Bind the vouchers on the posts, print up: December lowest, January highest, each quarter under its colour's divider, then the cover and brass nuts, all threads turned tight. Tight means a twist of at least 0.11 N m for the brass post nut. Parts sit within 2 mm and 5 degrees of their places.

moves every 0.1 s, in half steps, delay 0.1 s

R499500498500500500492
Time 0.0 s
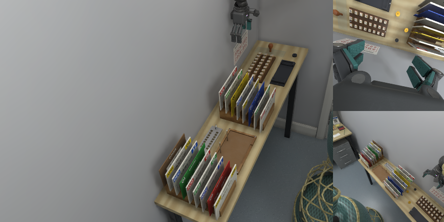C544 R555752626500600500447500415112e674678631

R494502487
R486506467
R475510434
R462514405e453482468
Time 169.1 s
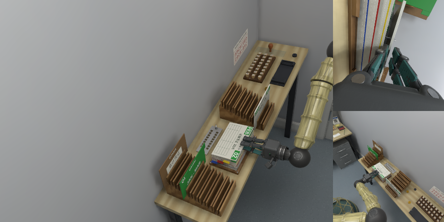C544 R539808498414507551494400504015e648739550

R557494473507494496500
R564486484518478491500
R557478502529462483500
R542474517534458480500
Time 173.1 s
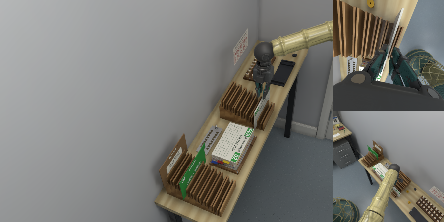C544 R567785553500600500586500449015e685703542

R499524498
R500534500
R500538500e495516510
R500530500e496516509
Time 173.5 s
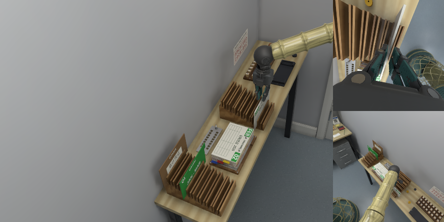C544 R567791553500600500586500449015e684704542

R502520499
R501508498
R499500498499500498485
hold
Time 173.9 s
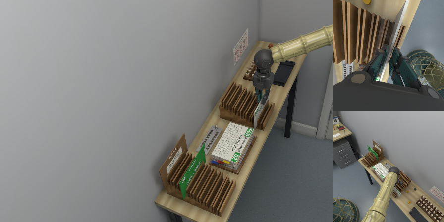C544 R568795553500600500586500449015e684706543

hold
hold
R501496498
R499478498
R499450498501502502500
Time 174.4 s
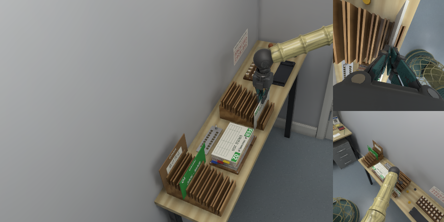C544 R568794553501600500586499449004e683706543

R498414492495506504500
R494392485488514508500e522484489
R485404471473532516500e532500501
R478432459461546524500e541516511
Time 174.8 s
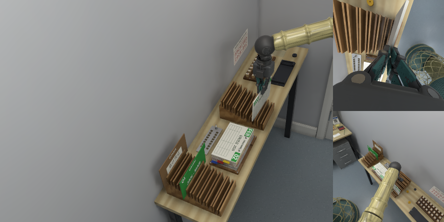C544 R566776551495600493581500442005e687702541

R474458453456552527500e549532519
R475476451454552528500
R475488451452552528500
R473496451452554528500
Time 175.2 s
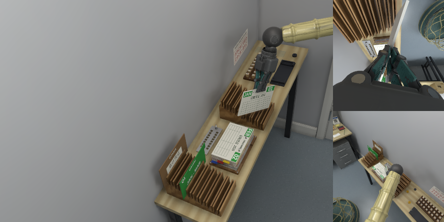C544 R561767541469590468554489417005e697707544

R473506451454554530500
R473510451454554530500
R476512453453554530500
R476516453452554528500
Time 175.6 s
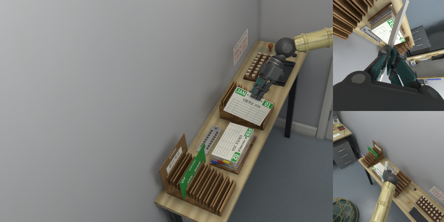C544 R555768531437567460522467408005e710717548

R477520455454554528500
R477522455456552527500
R478524454456550527500
R478524454458550527500
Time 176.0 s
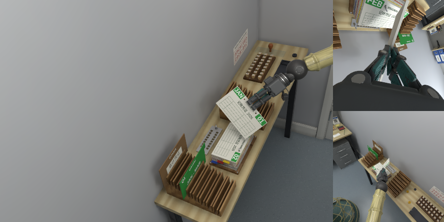C544 R550772521413540472497439421005e717722549

R479526456458550527500e457484502
R480532458457548525500e440512517
R483540461459548524500e421524523
R483540461461546524500e400526523
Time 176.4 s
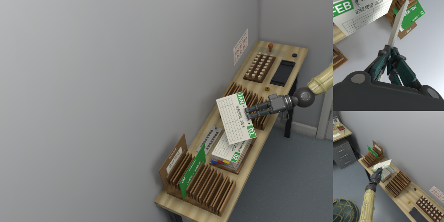C544 R545778513401517498486416448005e708719549

R482538459463546523500
R483542461465542523500
R485550463467540522500
R486560467468538520500
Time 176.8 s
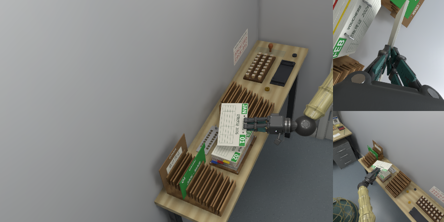C544 R542787505404504528489403478005e683723552

R484574465470534519500
R487578468475528515500
R492564479486518510500
R497540490495508504500
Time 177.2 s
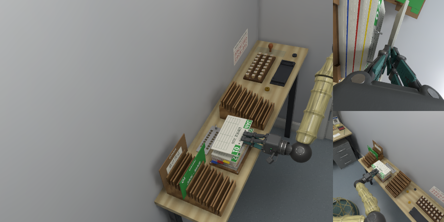C544 R539802498413502550498400500005e653735551

R499516496
R499504498500500500500
hold
hold
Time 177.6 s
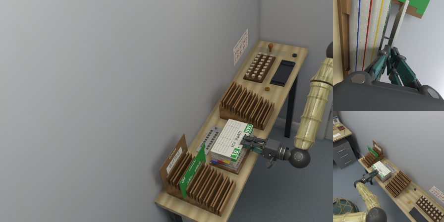C544 R539806498414501551499400501005e647740550

R502498499
hold
R502498501
R502498501
hold
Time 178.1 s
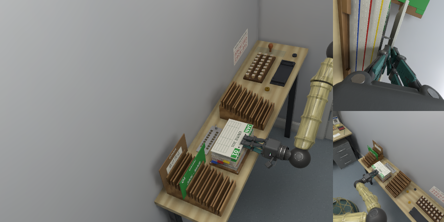C544 R539806498414501551499400501005e648740550

hold
R500502500500502500500
R500504500498502499500
R500510500496500495500
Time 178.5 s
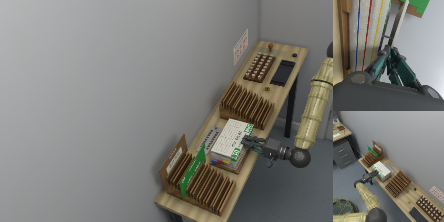C544 R539806498414501552499400501005e648740550

R502512499496500493500
R502508499496500495500
hold
hold
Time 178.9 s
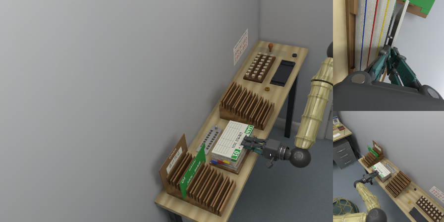C544 R540808498415507552495400504005e648740551

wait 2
R498500499
hold
R498500499
hold
